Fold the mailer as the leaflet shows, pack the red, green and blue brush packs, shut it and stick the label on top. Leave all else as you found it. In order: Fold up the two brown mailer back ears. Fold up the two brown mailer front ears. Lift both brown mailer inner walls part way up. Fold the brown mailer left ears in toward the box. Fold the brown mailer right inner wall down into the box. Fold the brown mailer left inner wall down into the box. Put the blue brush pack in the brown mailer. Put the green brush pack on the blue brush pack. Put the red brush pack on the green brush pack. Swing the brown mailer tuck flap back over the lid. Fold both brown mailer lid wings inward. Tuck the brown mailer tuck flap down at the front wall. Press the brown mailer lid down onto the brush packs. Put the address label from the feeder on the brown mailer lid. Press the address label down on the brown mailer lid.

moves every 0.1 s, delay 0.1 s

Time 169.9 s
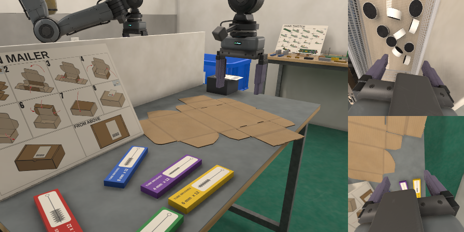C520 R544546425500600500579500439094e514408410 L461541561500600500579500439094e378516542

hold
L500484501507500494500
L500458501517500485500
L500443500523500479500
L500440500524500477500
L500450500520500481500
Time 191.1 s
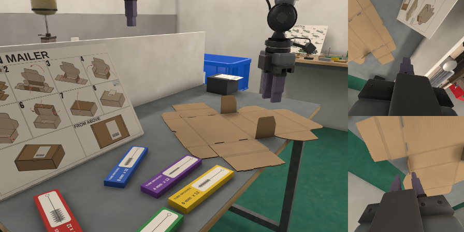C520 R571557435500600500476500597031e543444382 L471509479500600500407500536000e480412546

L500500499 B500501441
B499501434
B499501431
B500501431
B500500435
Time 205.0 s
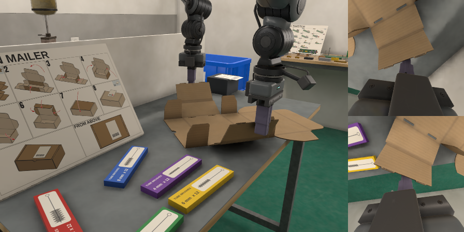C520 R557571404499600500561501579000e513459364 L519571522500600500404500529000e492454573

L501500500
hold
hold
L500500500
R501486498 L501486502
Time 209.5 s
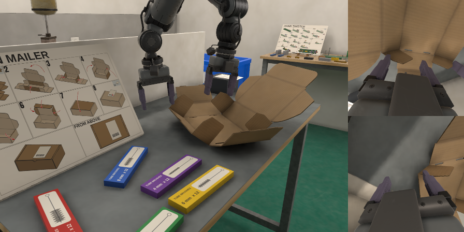C520 R492574480515599505594484529088e512471417 L542568494489599496405488470081e508459543

R525503505502501492500 L484502496
R523506505502501493500 L487504496
R518508503501500494500 L487505496e500501500
R513508502500500496500 L486506496500501500500
R507507500500500498500 L486508496501500498500
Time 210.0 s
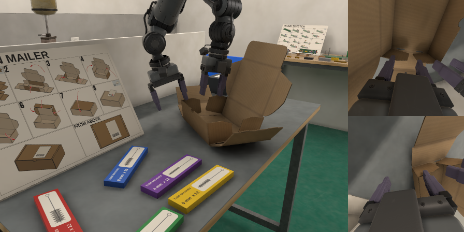C520 R504574483531595510591468528090e512470418 L535568492488599496405488471058e507459545

R502506499 L485510496501500495500
R500505498 L487510497502500494500
L491509498502500494500
R497502497 L495507499501500496496
R494498496
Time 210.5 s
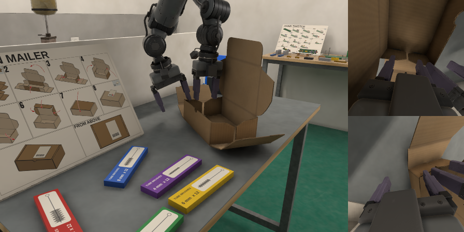C520 R505575483533594510590465528090e512470418 L531571491501600500405501470059e505461547

R492496496 L496505500
hold
hold
hold
hold
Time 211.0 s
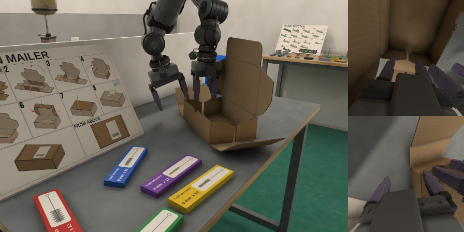C520 R504573483531595510590467528090e512470418 L531571491501600500405501470055e505461547

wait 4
R497501499
hold
hold
hold
R498485485502506501500e508490488
R499472469503512503470e514486470
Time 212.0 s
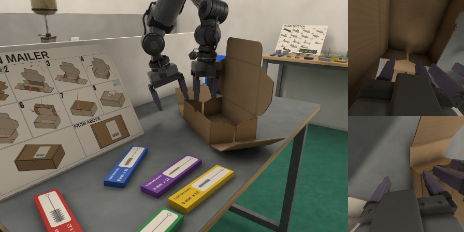C520 R503573482531595510591467526090e513469416 L531571491501600500405501470055e505461547

R514479458505517504500e513489453
R527492453506522504500e510491442
R534497450506524505500e505491438
R534497450506523505500e500490439
R534497450506523504500e496489442
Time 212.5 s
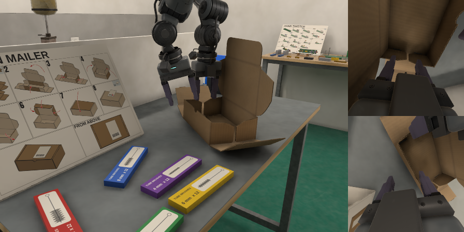C520 R515565457527596508596474487060e518463385 L531571491501600500405501470055e505461547

R534497451506523504500
R534498450505523504500
R534498450505523504500
R534498451505524504500e486490461
R534497451505524504500e486490467
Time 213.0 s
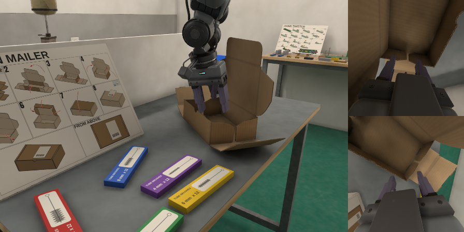C520 R535563430523597507581485444060e511458358 L531571491501600500405501470055e505461547

R534497450504523504500e486492471 L497505499500501501500
R533498450504523504500e487495477
R534497451504524504500e489496482
R533499452504523503500e492496487
R529511458503520503500
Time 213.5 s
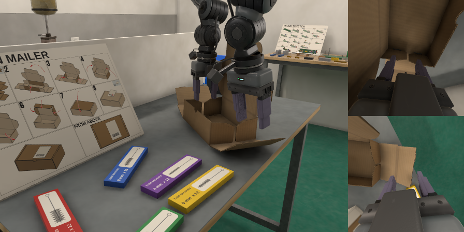C520 R555561402518598506548496413060e505454346 L531571491501600500404501471055e505461547

R523524468502517503500
R512528483501510501500 L496505500
R502525496
R498515501
R498505501
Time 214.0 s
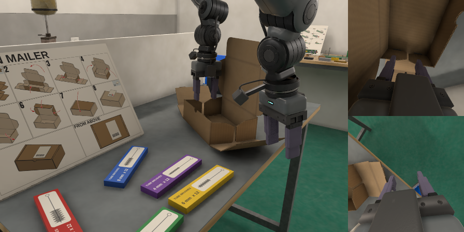C520 R563573391516599505529500404060e505461349 L531571491501600500404501471055e505461547

hold
hold
R500513494
R501524490
R497518501
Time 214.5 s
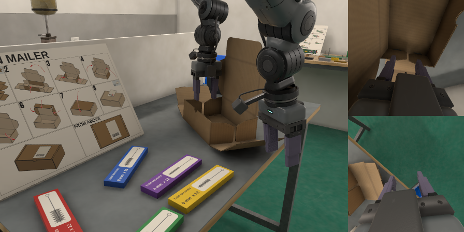C520 R564579389517598505530500405060e505464351 L531571491501600500404501471055e505461547

R494502515500500499500
R495481523502500494500e497490490
R495464524504500489500e492482478
R494460527504500487500
R493465532504500487500
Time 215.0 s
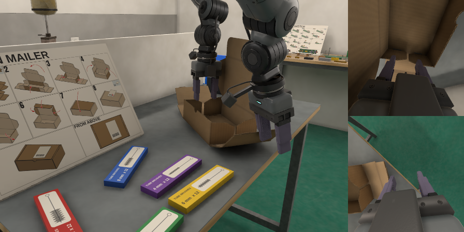C520 R561567401530595509530500405060e502460345 L531571491501600500404501471056e505461547

R492470537504500487500
R491476540504500487500
R490484543505500487500e502505505
R490490543504500487500e505508510
R491497535502500492500e506511513
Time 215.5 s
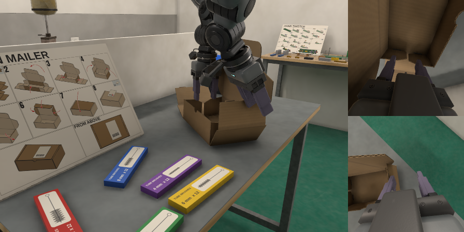C520 R557555423553583516529499404060e502461345 L531571491501600500404500471054e505461547

R492505526e507511515
R493509521e507510515
R493510521e507510516
R492512520e506510516
R493514518e505510516
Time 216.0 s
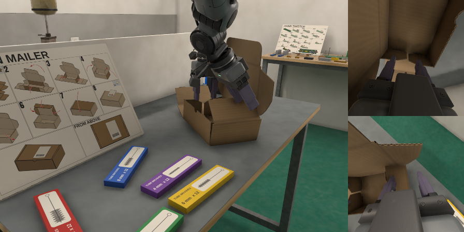C520 R553559436555582517529500404060e505467354 L531571491501600500404500471054e505461547

R495514512
R496514506
R497516503
R497518502 L497505500500500501505
R498519502 L497504500
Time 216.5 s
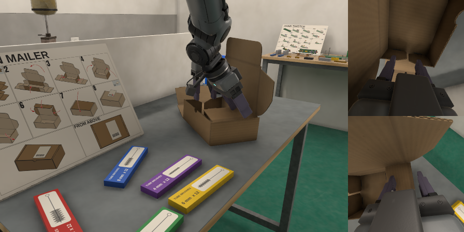C520 R552567441555582517529500404060e506472359 L531571491501600500404500471054e505461547

R498521501 L497503500
R498522501e501507509
R499523498500499500460e501506508
R500522495500500500460e499507506
R500520493500500500460
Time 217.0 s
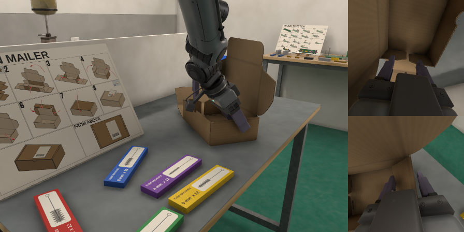C520 R552579440555582517530500404060e505476363 L531571491500600500404500471060e505461547

R501514493
R501508492499500500460
R501503493499500500460
R502501492499500500469
hold
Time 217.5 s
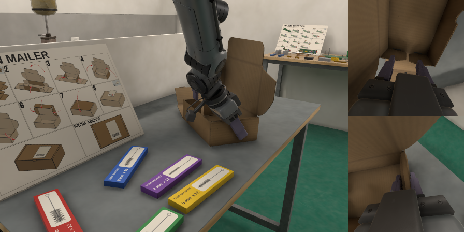C520 R553582437555582519530502405016e504477363 L531571491500600500404500471059e505461547

hold
R499501498495502499500 L497505501
R500500498491503498500
R500499498490504497500
R500500498490504497500
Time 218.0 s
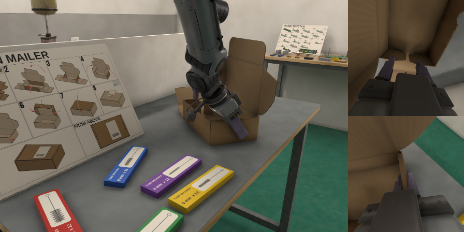C520 R553582436557582511529493404015e505478365 L531571491500600500404500471059e505461547

R500505498492504497500 L497502500
R500510499 L497499500
R501511499e501507515
R500513499495502499514
hold
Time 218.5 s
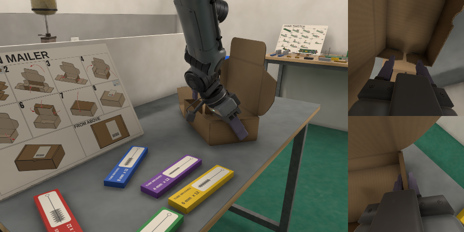C520 R553583436558581508527490404016e505478367 L531570490500600500404500471060e505460547

L499500502
hold
hold
R501509500496502498500
hold
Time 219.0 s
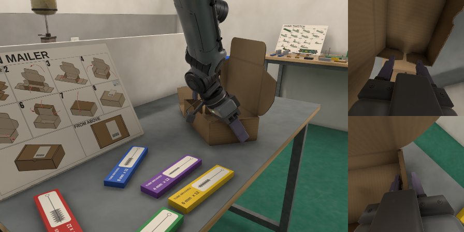C520 R552584436557582505526487404030e505479368 L530570490500600500404500471060e505460547

hold
hold
hold
L499500502
L499500503
hold
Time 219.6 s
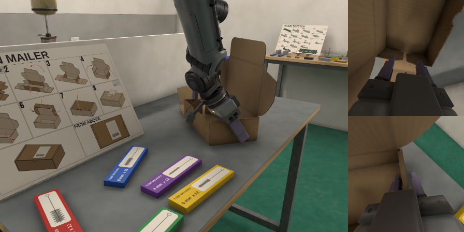C520 R552584436557582503526486405030e505480369 L530570491500600500404500471060e505460548

hold
hold
R501499503504500498500
R500488503507499499500
R498473502509498500500e501482478
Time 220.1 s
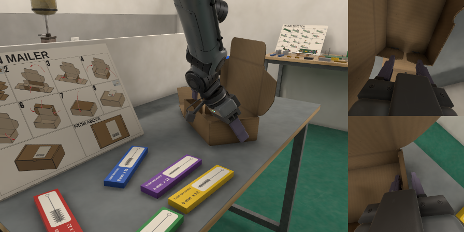C520 R552582436556582508527491404030e505478366 L530570491500600500404500471060e505460548

R497463501509497501500e500477472
R496462500506498501500e499480476
R495468500502500500470e499486484
R495480501497501499500
R497492501493502498500
